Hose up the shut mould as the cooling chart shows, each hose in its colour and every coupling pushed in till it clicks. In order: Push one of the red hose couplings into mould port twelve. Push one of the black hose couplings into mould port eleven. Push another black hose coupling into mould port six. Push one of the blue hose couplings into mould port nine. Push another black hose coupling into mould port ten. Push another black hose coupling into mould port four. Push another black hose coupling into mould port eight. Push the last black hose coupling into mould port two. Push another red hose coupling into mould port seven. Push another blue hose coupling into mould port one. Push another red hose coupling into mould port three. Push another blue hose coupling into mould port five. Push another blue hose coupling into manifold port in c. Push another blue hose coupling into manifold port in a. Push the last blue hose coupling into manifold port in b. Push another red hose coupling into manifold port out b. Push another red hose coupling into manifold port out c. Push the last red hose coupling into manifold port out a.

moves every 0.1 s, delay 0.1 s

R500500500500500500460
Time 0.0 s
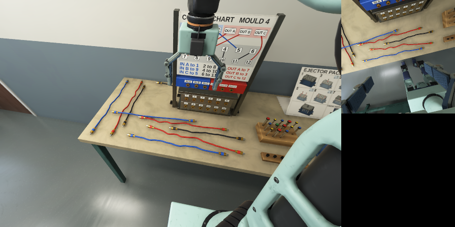C547 R521574349500600499598500482138e536502263 E510547

R506508503501502500460
R516521508501505500460
R523529511502509499500
R524530512504514499500
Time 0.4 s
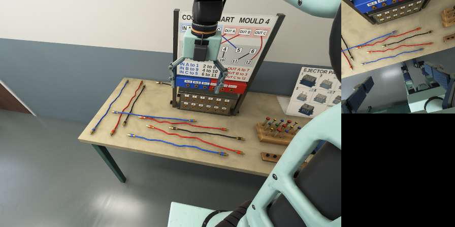C547 R525580351500600500597500476135e536502264 E510547

R523528511505518498460
R522527511505518498460
R521528512505518498460
R522528511505518497460
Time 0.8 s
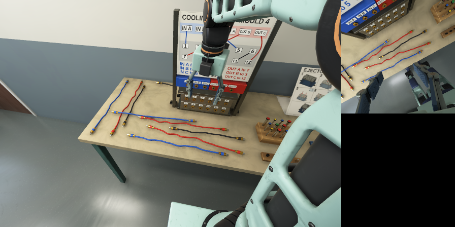C547 R535592356504600506588500453083e536502266 E510547

R522527510505518497460
R522527511504518497469
R522527511504518496500
R521528511504518496500
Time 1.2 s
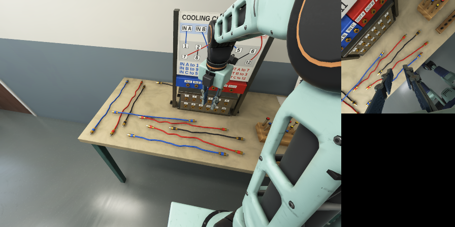C547 R545605361511599510571500430030e535503271 E510547

R521527510504518496500
R522527510503518496500
R522527510503518496500
R521527511503518495500
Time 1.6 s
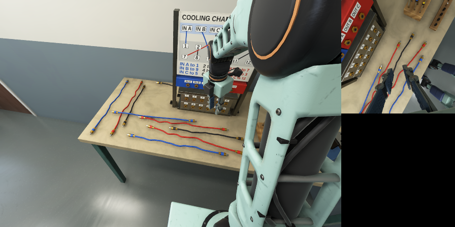C547 R555617365520597511549500413030e531506280 E510547

R521527510502518495500
R521527510502518495500
R523528511502518495500
R522528510501517495500
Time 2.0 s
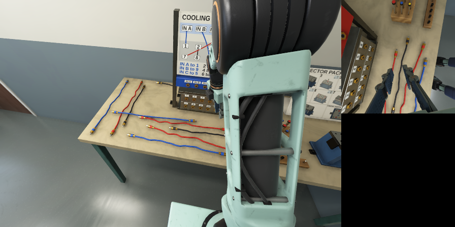C547 R564629370529595507523500403030e526513292 E510547

R521527510501517495500e484526533
R521528510501518495500e485529533
R520530510501518495500e490532533
R521533510500517495500
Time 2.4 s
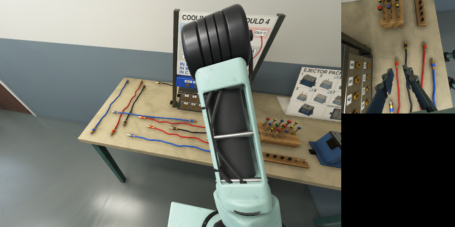C547 R574641374537593498496500400030e520524307 E510547

R517534508500513496500
R511532505500507498500
R505522502
R501509500501500500500
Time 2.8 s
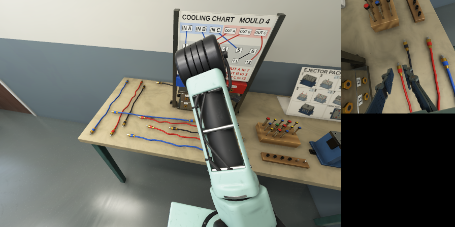C547 R580655377540591491480499402030e518538320 E510547

hold
hold
R500502500
R500514500500499500500
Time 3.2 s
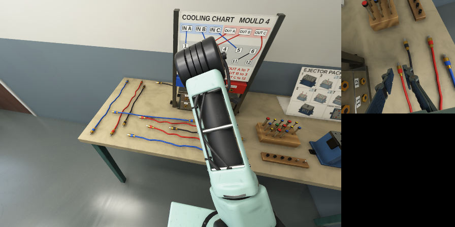C547 R580656377541591492480500402030e518540321 E510547

R500527500
R500529500
R500521500
R500511500
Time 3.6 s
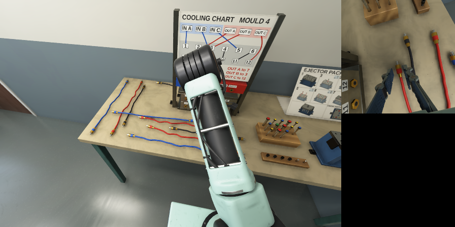C547 R580667377541591492480500402030e518545324 E510547

hold
hold
R500499500500499500470
R500500500
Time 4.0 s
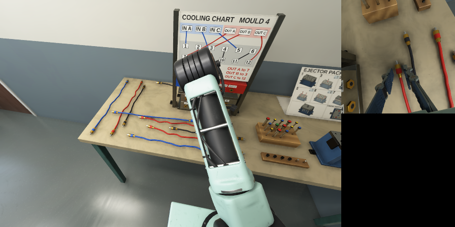C547 R580668377541591492481500402030e518547325 E510547

R499500500500500500500
hold
R500500500
hold
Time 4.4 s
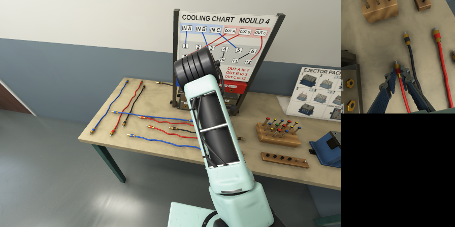C547 R580668377541591492481500402015e518547325 E510547

hold
hold
hold
hold
R500486500500499500500
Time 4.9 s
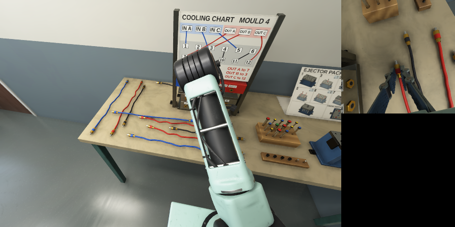C547 R580668377541591492481500402015e518547325 E510547

R500474500500496500500
R500476500500490500500
R500487500500485500500
R500493500500483500500
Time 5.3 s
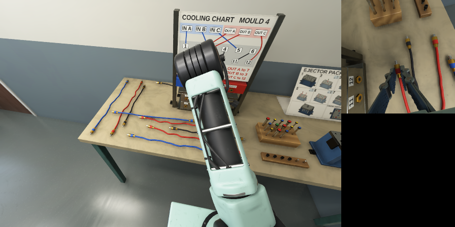C547 R580660377541591496489500401015e518540322 E510547

R500493500500482500500
R501493501500481500500
R501493501500482500500
R500493500500482500500
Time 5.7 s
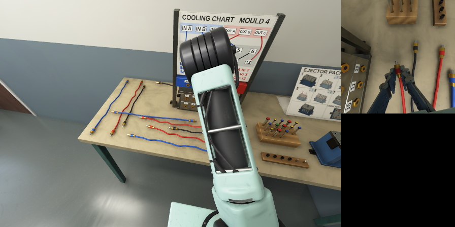C547 R580657378541591507516500401015e521533317 E510547

R500493500500482500500
R500493500500482500500
R501494501500482500500
R501494501500482500500
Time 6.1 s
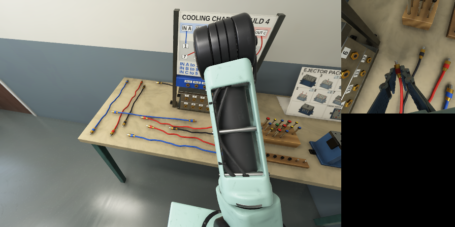C547 R580654378537591518542500409015e526527312 E510547

R502494501500482500500
R502497503499482500500
R502500505499482501500
R502502506500482501500
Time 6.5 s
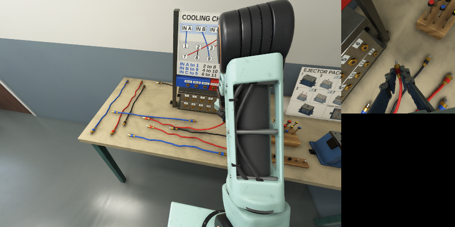C547 R581652378531591527566500424015e534522308 E510547

R502502505500482500500
R501503506500482500500
R501503506500481500500
R502503506500481501500
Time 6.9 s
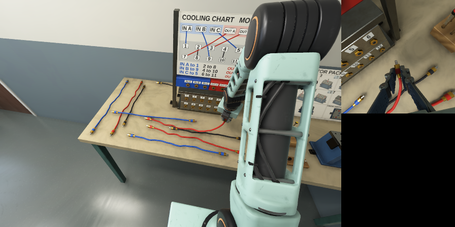C547 R582654381523591534584500445015e546521306 E510547

R501503506500482501500
R501505507500482500500
R501506509500483500500
R503508513501490501500
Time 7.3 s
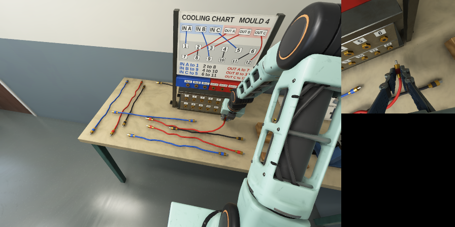C547 R582655384512592538596500471015e561522304 E510547

R504510515
R502508511500499500500
hold
hold
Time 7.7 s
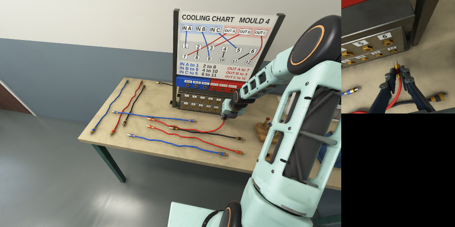C547 R583659389508592540598501480015e568527306 E510547

hold
R501501504
R502501508
R502501510500499500500
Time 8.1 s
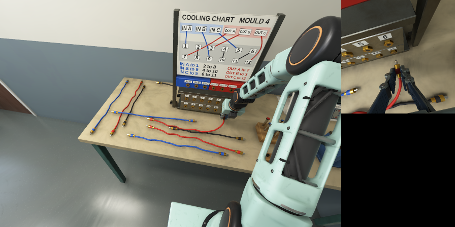C547 R583659390508591540598500480015e568527307 E510547

R502501510
R502501509
R502500511501499500500
R502499512502499500500
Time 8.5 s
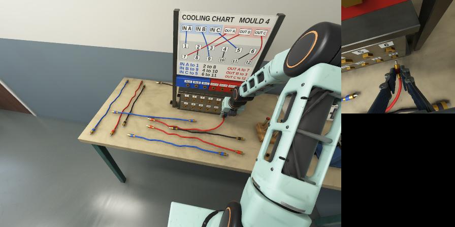C547 R584660394508591540598500481015e570529309 E510547

R502498513503500499500
R502497515504500499500
R503496520505500499500
R504495523
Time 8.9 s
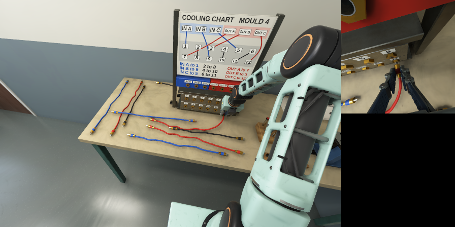C547 R585660398508591541598500481015e570531311 E510547

R504494526507500499500
R504493528
R504493526
hold
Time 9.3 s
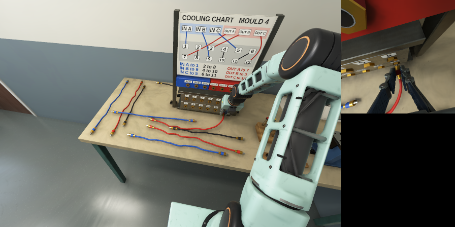C547 R585660400508591541598500481015e571532313 E510547

hold
R502495514505499499500
R501497506503499500500
R500499499500500500500
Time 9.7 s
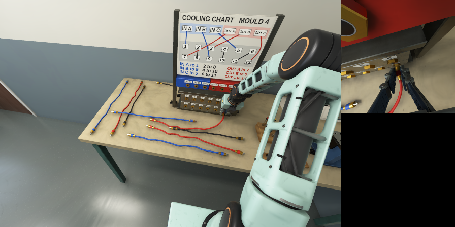C547 R586660400508591541598500481015e571532312 E510547

R499500494499500500500
R498500493498500500500
hold
hold
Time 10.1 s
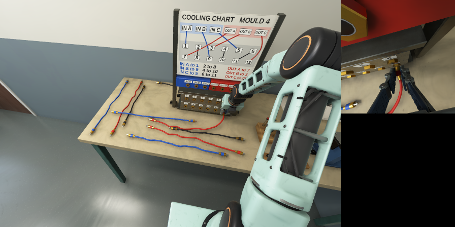C547 R585660399508591541598500481015e570532311 E510547

R500499499500500500500
hold
hold
hold
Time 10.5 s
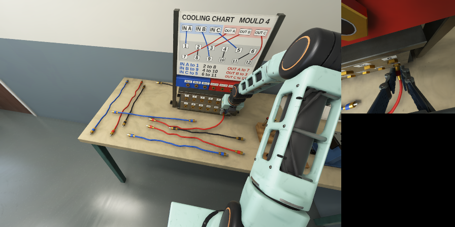C547 R585660400508591541598500481015e570532311 E510547

R500499500
hold
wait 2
R500500500500500500510
hold
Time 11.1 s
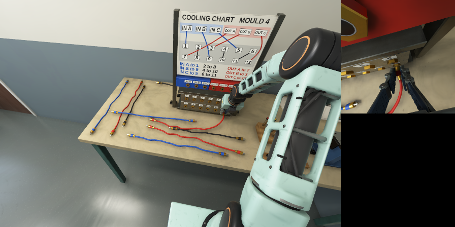C547 R585660400508591541598500481015e570532311 E510547

R500500499
hold
hold
R499493491499500500500
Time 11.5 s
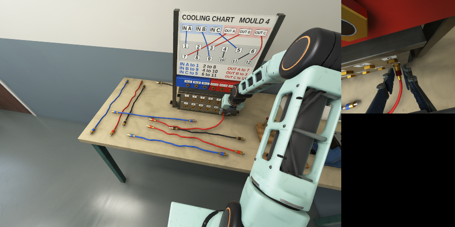C547 R586660400508591541598500481025e570532311 E510547

R497483477498500500500
R498479471499504500500
R501484474500511500500
R502491481499515501500
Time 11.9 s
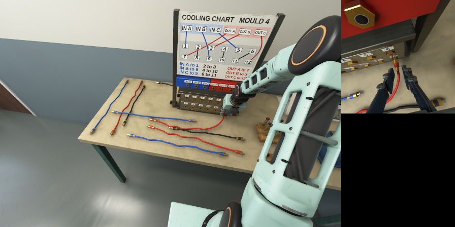C547 R585654392509591540598500478025e568525305 E510547

R504494485499517501505
R505496487500518500500
R505497488500519499500
R505498488500518499500
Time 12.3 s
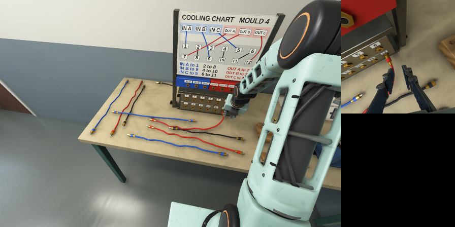C547 R586651384518591537589501455030e557520303 E510547

R505499488500518500500
R506499488500518500500
R506499488499518500500
R506499488499518500500
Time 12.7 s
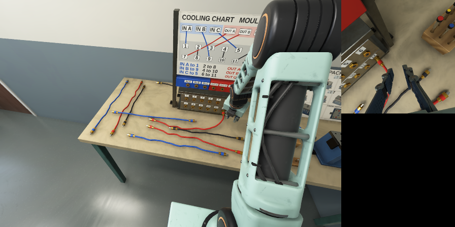C547 R589650379527591531574501432030e545520305 E510547

R506500488500518499500
R506501488500518499500
R506501488500518499500
R507501488500518500500
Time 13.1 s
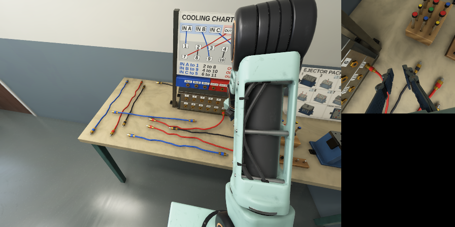C547 R591650374535591522552500415030e537521307 E510547

R506501488500518500500
R506502488499518500500
R506502488499518500500
R507503488500518499500
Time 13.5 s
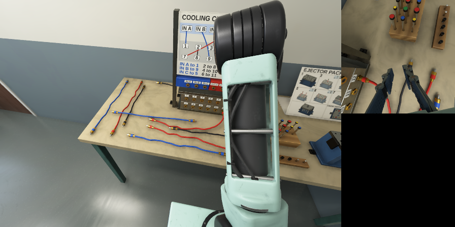C547 R594650369540591512527500404030e531524309 E510547

R506503488500518499500
R505504488500518500500
R506506489500518500500
R505511491500516500500e500511511
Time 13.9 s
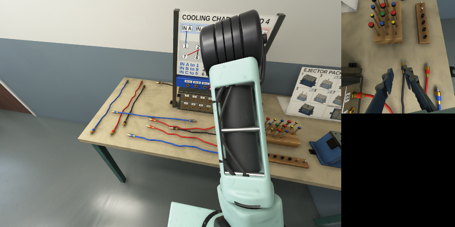C547 R597651363542591500500500400030e528527313 E510547

R503517494500512500500
R502515495499507500500
R501507498500503500500
hold
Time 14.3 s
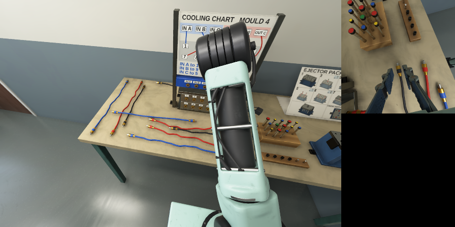C547 R598657360541591492481500402030e528532317 E510547

hold
R500502501
R500513502
R500525503500499500500
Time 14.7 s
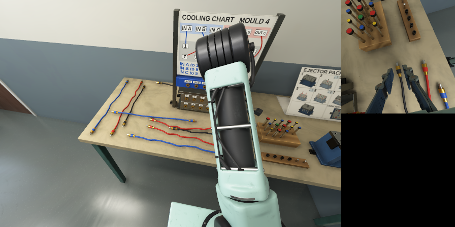C547 R598658360541591492480500402030e528533318 E510547

R501526502
R501519501
R500510500
hold
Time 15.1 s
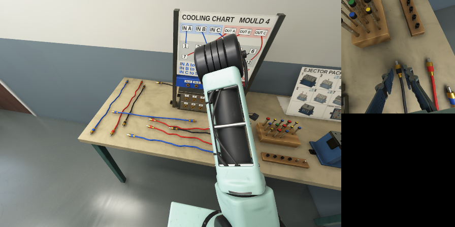C547 R599667361541591492481500402030e529539323 E510547

hold
R500500500500500500470
hold
hold
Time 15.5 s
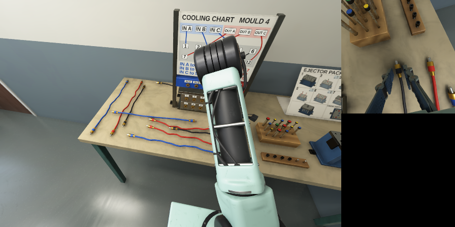C547 R599668361541591492481500402029e529540323 E510547

hold
hold
hold
hold
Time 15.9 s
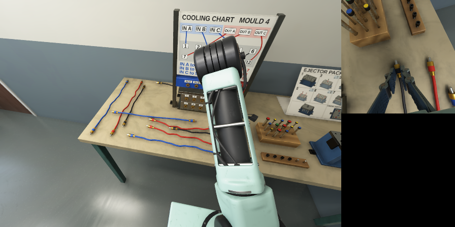C547 R599668361541591492481500402015e529540323 E510547

hold
R499484501500499500500
R497469502500497500500
R493470504500491501500
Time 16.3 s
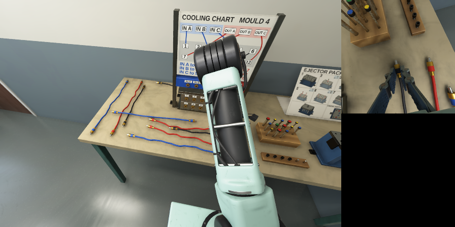C547 R598666361541591493482500402015e528538322 E510547

R491480507500485500500
R490487509500482500500
R488491509499481500500
R488494509500481500500
